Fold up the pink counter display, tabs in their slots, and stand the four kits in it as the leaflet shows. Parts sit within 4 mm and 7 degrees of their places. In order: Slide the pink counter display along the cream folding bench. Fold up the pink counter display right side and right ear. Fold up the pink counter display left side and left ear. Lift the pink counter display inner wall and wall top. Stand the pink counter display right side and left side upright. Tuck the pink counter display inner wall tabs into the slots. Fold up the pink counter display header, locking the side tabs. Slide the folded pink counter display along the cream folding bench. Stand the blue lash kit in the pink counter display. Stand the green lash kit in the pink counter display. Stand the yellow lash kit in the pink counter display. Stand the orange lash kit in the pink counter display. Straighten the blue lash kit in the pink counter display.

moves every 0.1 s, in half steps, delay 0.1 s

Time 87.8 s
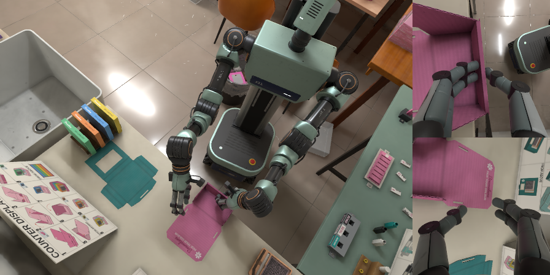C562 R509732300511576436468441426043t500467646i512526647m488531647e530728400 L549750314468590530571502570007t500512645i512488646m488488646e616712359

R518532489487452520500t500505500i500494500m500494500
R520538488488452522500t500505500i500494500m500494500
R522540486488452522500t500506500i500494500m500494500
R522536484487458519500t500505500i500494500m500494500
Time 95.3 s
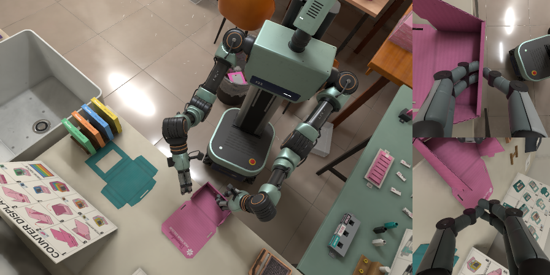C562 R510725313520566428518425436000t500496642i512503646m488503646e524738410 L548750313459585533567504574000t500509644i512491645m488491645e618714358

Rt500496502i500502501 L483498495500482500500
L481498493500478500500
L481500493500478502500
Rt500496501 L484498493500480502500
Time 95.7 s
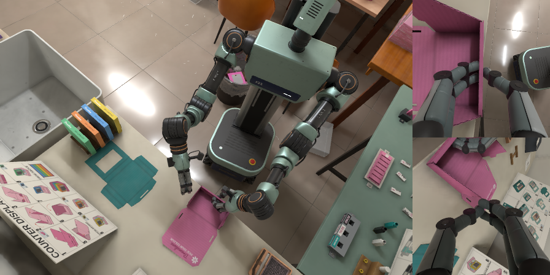C562 R510725313520566428518425436000t500496642i512503646m488503646e524738410 L544750311455585527557503582000t500509644i512491645m488491645e617713359

L487498494500484500500
L489498498500488502500t500481490m500514494
L496498501504494510500
Rt500509496i500493496m500493497 L502500502505500517500
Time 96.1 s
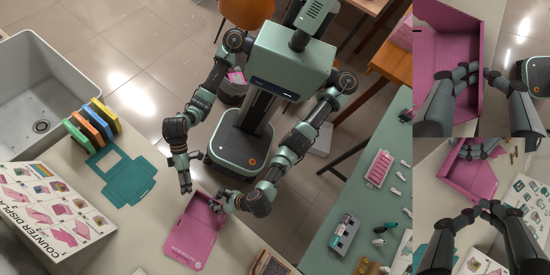C562 R510725313520566428518425436000t500493643i512504646m488504646e524738410 L540749310450584523547503588000t500509644i512491645m488491645e616715359

Rt500518491i500485492m500486493 L506502499506504521500
Rt500522488i500482490m500482491 L506502499508504523500
Rt500514493i500488494m500488494 L506504501505502517500
Rt500506497i500494497m500494497 L504504501504502511500
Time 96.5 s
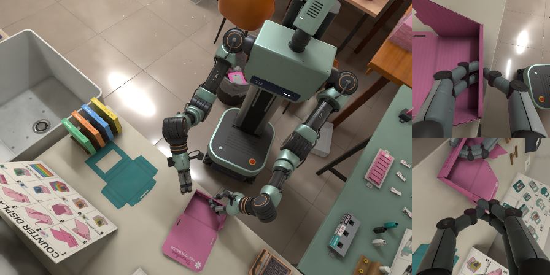C562 R510725313520566428518425436000t500498641i512501645m488501645e524738410 L541749310440575527548506587000t500509644i512491645m488492644e619718359

Rt500499500i500499500m500499500 L504506501
Rt500495502i500503501m500503501 L504506501
Ri500502501
Rt500497501
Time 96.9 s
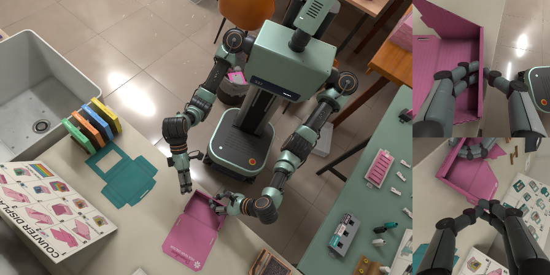C562 R510725313520566428518425436000t500495643i512503646m488503646e524738410 L541750310438573529549507587000t500509644i512491645m488492644e621720359

hold
hold
R524512496502506500500t500503499i500497499m500497499 Lt500480489m500512495
R545526492504512501500t500513493i500489495m500489495
R559536490504516501500t500521487i500483490m500482490
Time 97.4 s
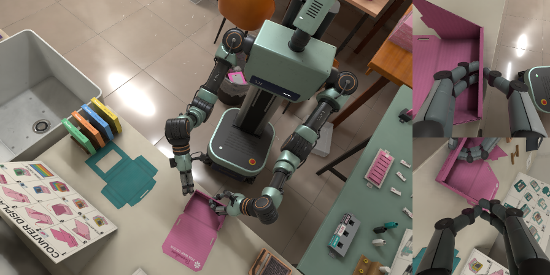C562 R513727312518567428516426435000t500494643i512503646m488503646e526739410 L541750310438574528548507587000t500509644i512491645m488492644e621720359

R563540489504516501500t500515491i500488493m500487493
R553544487502512502500t500507496i500494497m500494497
R536542486t500500501i500499500m500499500
R523538490t500495503i500503502m500503502 L502502502
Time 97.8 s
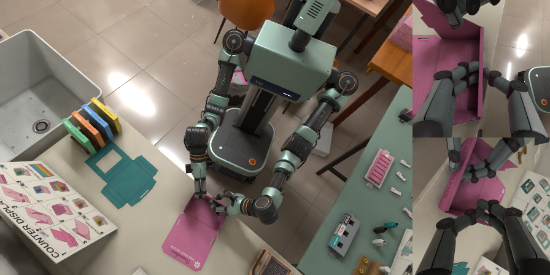C562 R526738309510569428510427432000t500497642i512502645m488502645e544746409 L541750310438573529549507587000t500509644i512491645m488492644e621720359

R515528491t500496501
R507520495t500497501i500502501
R504514497m500501500
R502512500
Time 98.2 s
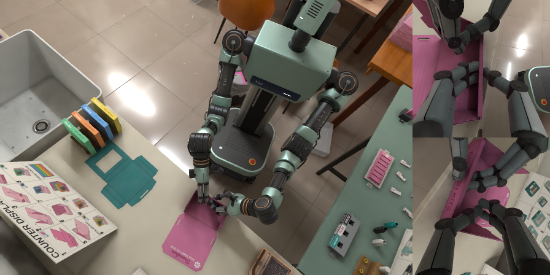C562 R527743308510569428510427432000t500494643i512504646m488503646e547748410 L541750310438573528548507587000t500509644i512491645m488492644e621720359

R502512498
R502514498t500508496i500493496m500493496
R502518498t500510495i500490495m500490495
R502518498t500503499i500495498m500495498
